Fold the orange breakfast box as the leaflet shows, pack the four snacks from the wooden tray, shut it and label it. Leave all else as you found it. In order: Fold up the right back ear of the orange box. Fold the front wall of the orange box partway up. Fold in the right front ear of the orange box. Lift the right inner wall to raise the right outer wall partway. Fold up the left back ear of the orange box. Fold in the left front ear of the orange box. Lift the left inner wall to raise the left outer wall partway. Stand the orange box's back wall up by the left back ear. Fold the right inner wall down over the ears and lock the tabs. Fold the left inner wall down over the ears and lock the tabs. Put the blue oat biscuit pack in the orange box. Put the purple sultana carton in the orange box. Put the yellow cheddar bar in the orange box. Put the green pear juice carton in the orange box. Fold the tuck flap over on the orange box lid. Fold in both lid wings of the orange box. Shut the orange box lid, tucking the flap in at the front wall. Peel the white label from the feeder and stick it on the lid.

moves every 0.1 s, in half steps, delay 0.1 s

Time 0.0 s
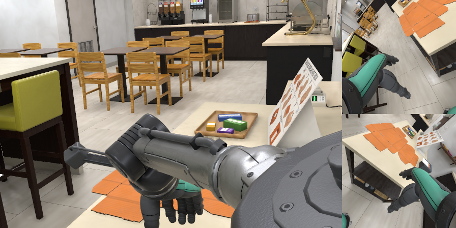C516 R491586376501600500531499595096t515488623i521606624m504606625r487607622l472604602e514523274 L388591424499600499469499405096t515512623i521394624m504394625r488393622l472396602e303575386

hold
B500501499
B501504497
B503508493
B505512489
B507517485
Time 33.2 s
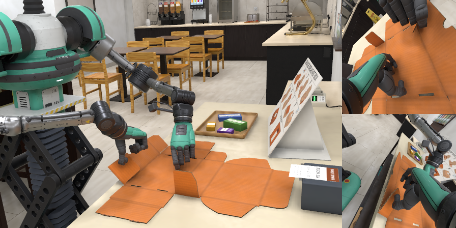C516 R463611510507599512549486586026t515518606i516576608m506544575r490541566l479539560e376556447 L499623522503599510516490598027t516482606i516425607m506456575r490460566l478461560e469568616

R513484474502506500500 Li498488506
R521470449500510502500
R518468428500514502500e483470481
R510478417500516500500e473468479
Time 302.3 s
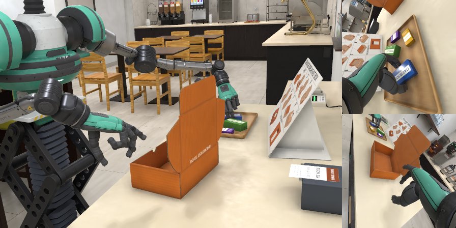C516 R460584456515599508587483547073t515517624i525632608m506577626r490540566l478539559e354563453 L558618631526597500503500600062t515492624i523415625m506415625r490460566l479461560e471552643

hold
Lt500494500i500505500m500505500
hold
Lt500494500i500505500m500505500
Lt500496500i500505500m500504500
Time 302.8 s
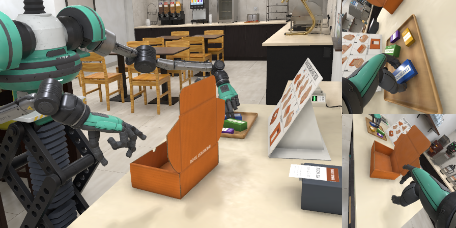C516 R460584456515599508587483547073t515517624i525632608m506577626r490540566l478539559e354563453 L558618631526597500503500600052t515487624i523419625m506420625r490460566l479461560e471552643

Lt500496500i500505500m500504500
Lt500496500i500505500m500504500
Lt500500501i501500500m500499500
Lt501495500i500501500m500501500r500500499l500500499
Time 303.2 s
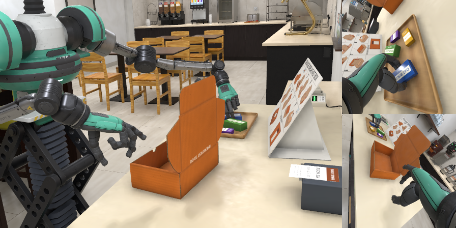C516 R460584456515599508587483547073t515517624i525632608m506577626r490540566l478539559e354563453 L558618631526597500503500600048t515486624i524423625m506423625r490460566l479461560e471552643

Lt501490499i499503500m500503500r500500497l500500498
Lt501488498i499505499m500505499l501500497
Lr500500497
Lt500489499i500508499m500507499r500500497l501499497
L500486500r500500497
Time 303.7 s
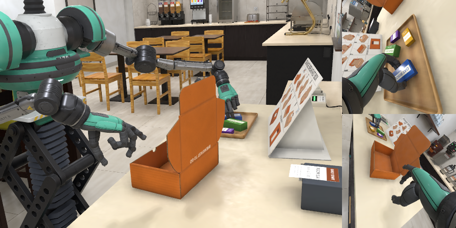C516 R460584456515599508587483547073t515517624i525632608m506577626r490540566l478539559e354563453 L558618631526597500503499600045t515483624i523423625m506423625r490460562l479461556e471552643

L500464500r500500497l500500498
L497444495t501488498i499506499r500499497l500500498e484488534
L492434487
L482442464500504500500r500499498l500499498
